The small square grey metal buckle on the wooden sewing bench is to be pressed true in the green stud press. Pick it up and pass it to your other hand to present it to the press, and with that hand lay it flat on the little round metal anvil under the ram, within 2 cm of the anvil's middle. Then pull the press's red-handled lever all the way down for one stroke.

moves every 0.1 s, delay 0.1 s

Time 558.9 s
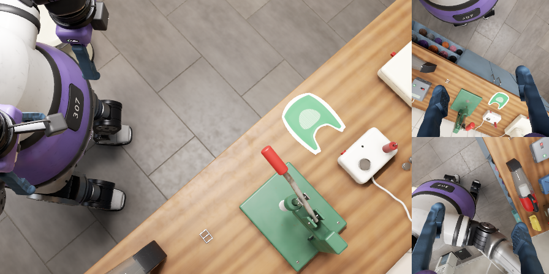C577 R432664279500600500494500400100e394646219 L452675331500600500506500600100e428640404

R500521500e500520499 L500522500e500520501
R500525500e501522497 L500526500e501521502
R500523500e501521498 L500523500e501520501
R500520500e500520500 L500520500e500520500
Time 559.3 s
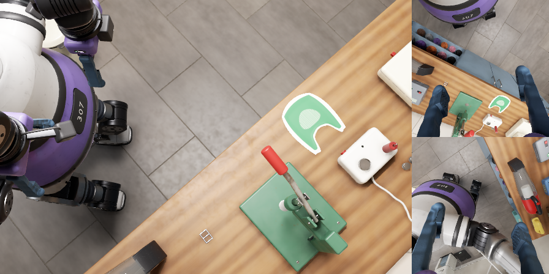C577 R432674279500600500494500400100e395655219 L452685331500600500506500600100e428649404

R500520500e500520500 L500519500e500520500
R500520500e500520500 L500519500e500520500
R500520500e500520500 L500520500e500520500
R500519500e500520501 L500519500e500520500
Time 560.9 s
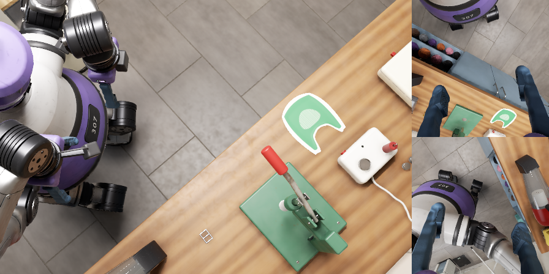C577 R432706279500600500494500400100e394690219 L452718331500600500506500600100e427685404

R500501500
hold
hold
L502503495494500503500
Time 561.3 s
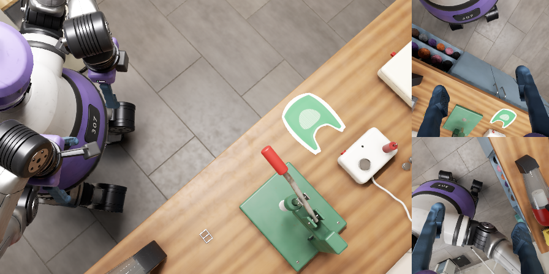C577 R432706279500600500494500400100e394690219 L452718331500600500506500600100e428684404

L505506488487500507500
L510511479480499511500
L514515470475497515500e528521515
L518518463473495517500e531525512
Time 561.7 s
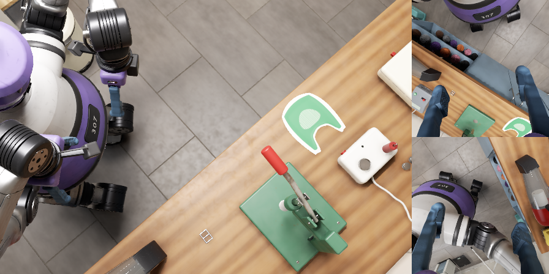C577 R432706279500600500494500400100e394690219 L456722321485595472501528596100e437691409

L520520459473494517500e534530509
L521522458474491517500e535533506
L522522458475489518491e534536505
L522523459477487519500e531537502
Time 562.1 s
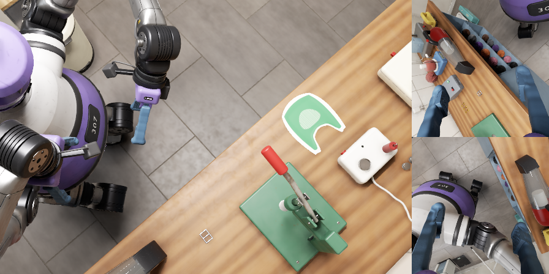C577 R432706279500600500494500400100e394690219 L463730305469574440482557580100e448701411

L523524460479485519478
L523524460480483519500
L523524461482481519487
L523526462485479519500
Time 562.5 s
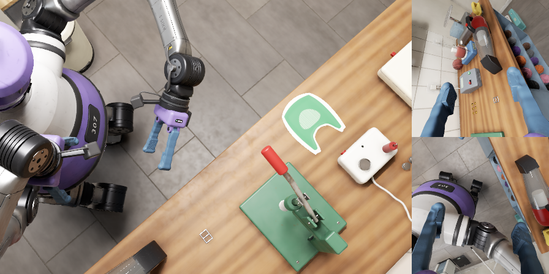C577 R432706279500600500494500400100e394690219 L475742285471538412443567548066e464723410

L524528463487477520486
L524530464489476520500
L524531465492475519486
L523532466495474519500
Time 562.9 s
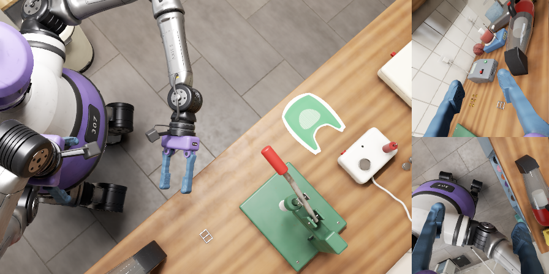C577 R432706279500600500494500400100e394690219 L485755269497518402414550512040e471737402

L523534467498474519496
L523536468501474519500
L523538470503474519500e496496453
L521539472505474519500e491492449
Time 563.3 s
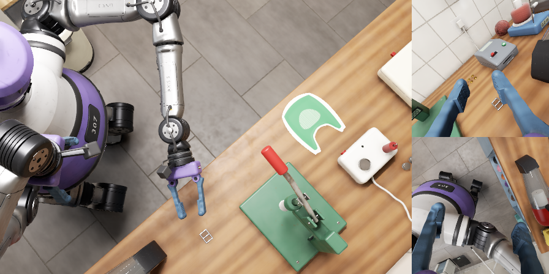C577 R432706279500600500494500400100e394690219 L496771255529522407406523476036e471739384

L520541474507475519500
L518538478508478517500
L514532482508481515500e478490451
L510522488506486510500
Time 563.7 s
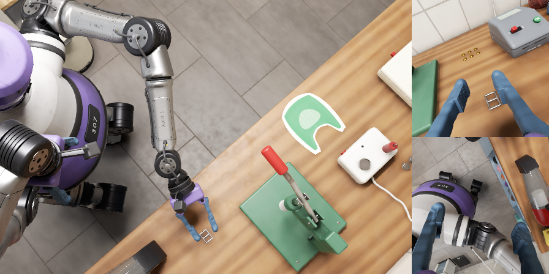C577 R432706279500600500494500400100e394690219 L503785246547539421413505450036e465735366

L505514493504492506500
L502506497502496503500
L500502499
hold
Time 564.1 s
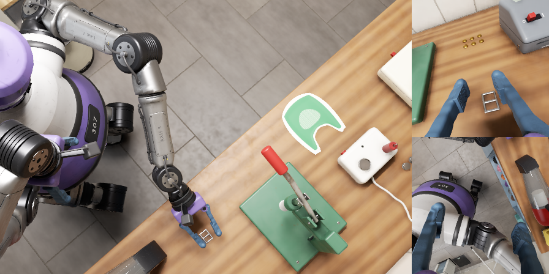C577 R432706279500600500494500400100e394690219 L505791244552547429419500441036e460734355

hold
L501502498500500500493e503508500
L502504495500500500475e503512499
L504507493e503517496
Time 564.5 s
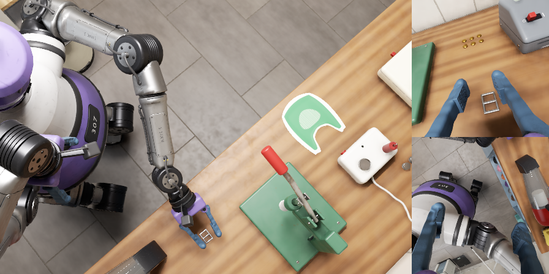C577 R432706279500600500494500400100e394690219 L506792243552547429419500441034e460737355

L505510490499499500466e503524494
L505511490e503526495
L504511493e504527497
L503510497e503520499
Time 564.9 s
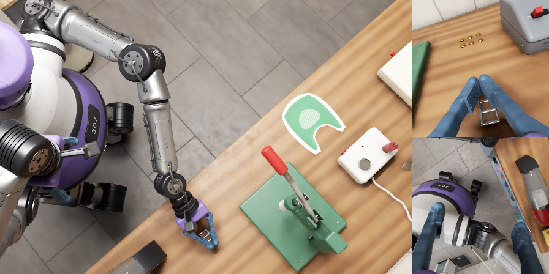C577 R432706279500600500494500400100e394690219 L507796239553547429420499440000e462748353

L501508499e502513500
L500505500500499499500e501508502
L499505502e502507501
L496503505500497500500e504509505
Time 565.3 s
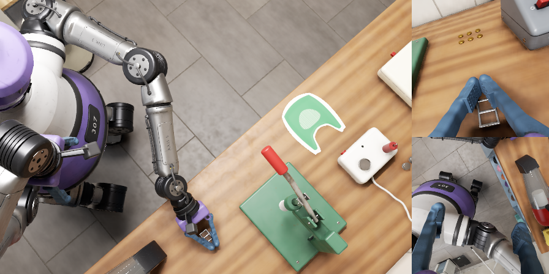C577 R432706279500600500494500400100e394690219 L508799239554547430420500440000e462752353

L494502508500494501500e504507507
L492501511500495500500e505503509
L490501513500496500500
L488501513
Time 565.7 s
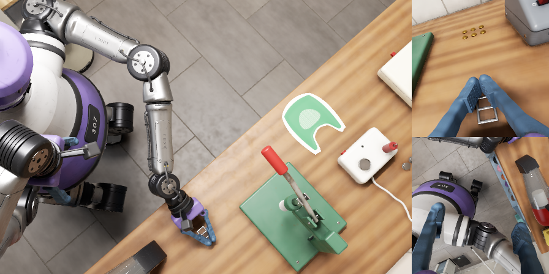C577 R432707279500600500494500400100e394690219 L505799243559546433425500434000e465754357

L487502513
L488502513
L488502513
L488501514
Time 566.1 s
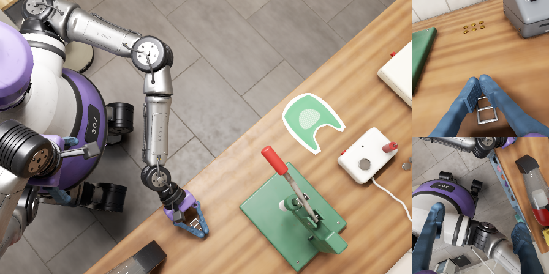C577 R432706279500600500494500400100e394690219 L500799248559546434425500434000e467753361

L488501514
L489501514
L488501513
L488502513
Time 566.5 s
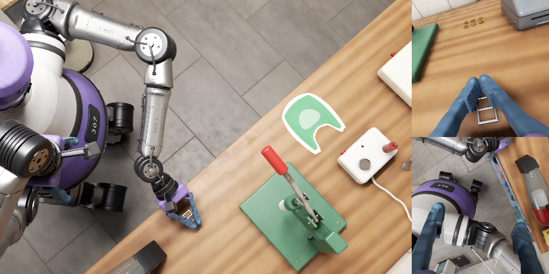C577 R432706279500600500494500400100e394690219 L494799255559546434425500434000e469752368

L488501513
L488501513
L488502514
L488501513
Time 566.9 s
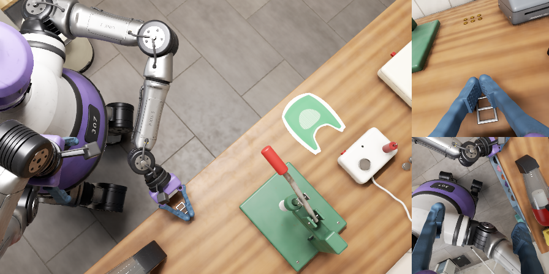C577 R432706279500600500494500400100e394690219 L490799259559546433425500434000e470751372

L489501511
L492501509
L495501506
hold
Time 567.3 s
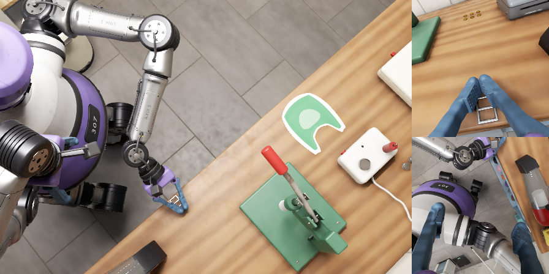C577 R432706279500600500494500400100e394690219 L486799264559546434425500434000e471751376

hold
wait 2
L499501501
L498502503
L496502505
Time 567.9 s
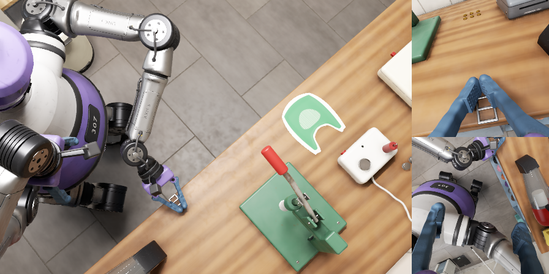C577 R432706279500600500494500400100e394690219 L485799264559546434425500434000e471751376

L495502506
L495502505
L497502503
L498501501
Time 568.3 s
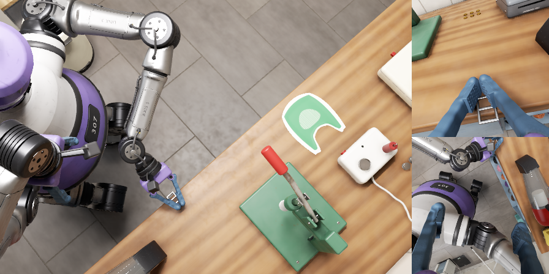C577 R432706279500600500494500400100e394690219 L484799266559546434425500434000e471751377

L499500501501501501521
L499497500
L499494501500500500540
L496492505
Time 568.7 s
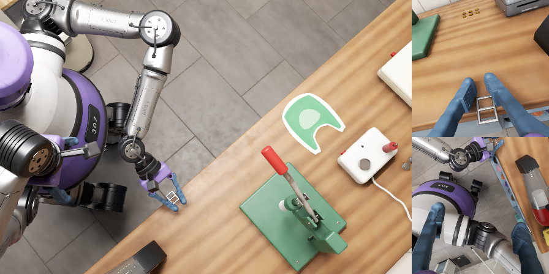C577 R432706279500600500494500400100e394690219 L483798267558547434425500434026e471750378

L492494510
L487498514
L485501516
L488505514
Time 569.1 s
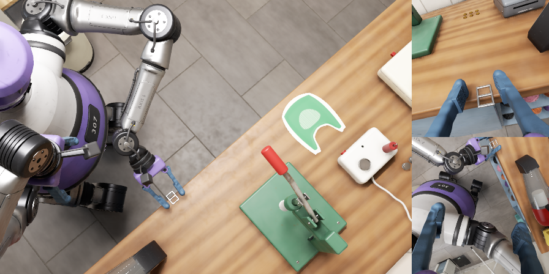C577 R432706279500600500494500400100e394690219 L478797273558547433425500434040e472748382

L491509510
L495512505
L498513501
L500511500
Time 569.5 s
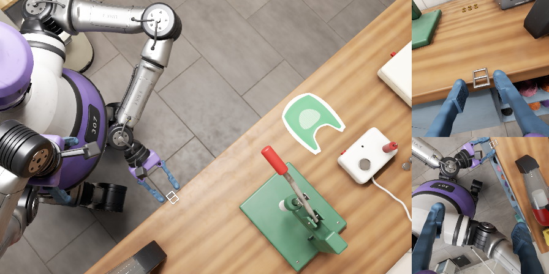C577 R432706279500600500494500400100e394690219 L475801275558547433425500434040e472751383

L500507500
L500503500
hold
hold
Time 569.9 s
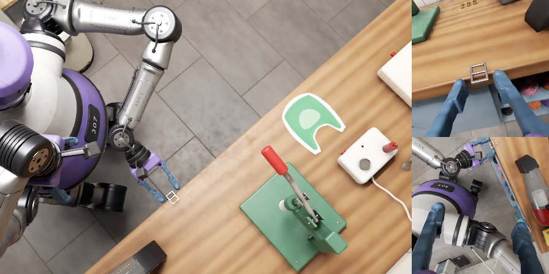C577 R432706279500600500494500400100e394690219 L475803276558547434425500434040e473752383

L501500499
hold
L501499499
L501499499500500500477
hold
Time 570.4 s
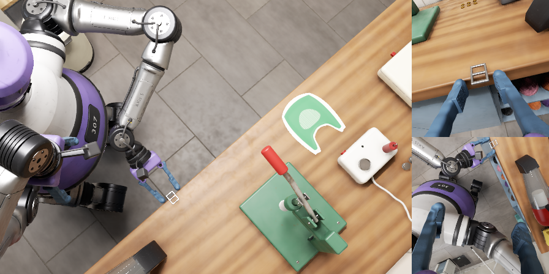C577 R432706279500600500494500400100e394690219 L476803275558547434425500434040e473752382

hold
L500500499
hold
hold
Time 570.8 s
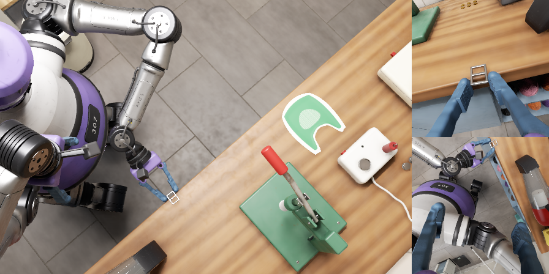C577 R432706279500600500494500400100e394690219 L476803275558547434425500434025e472752382

hold
R500499500 L500499500
R500495500e500495500 L500495500e500493500
R500489500e500488500 L500489500e500487500
R500483500e500482500 L500484500e500483500
R500479500e500480500 L500479500e500480500
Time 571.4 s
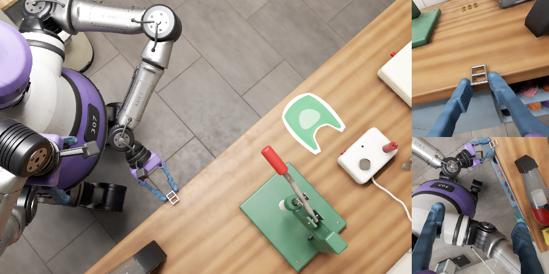C577 R432703279500600500494500400100e394685219 L476799275558547434425500434025e472747382

R500475500e501479502 L500475500e500476501
R500477500e501480502 L500477500e500478501
R500480501e500481500 L500480500e500481501
R500481500e500481500 L500481500e500481500
